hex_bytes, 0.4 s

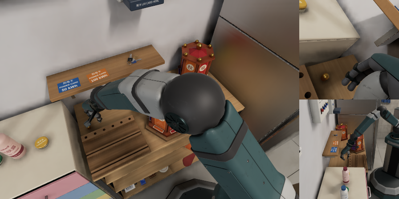R -247 647 387, 5 100 -4, -79 6 62, 26, tips 15 26 124, 24 67 125, 7 68 125. Base. Camera 730, -1 80 60, 100 1 0

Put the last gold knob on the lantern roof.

9B99989828267F6761B9B800800800800800800800800800800800800
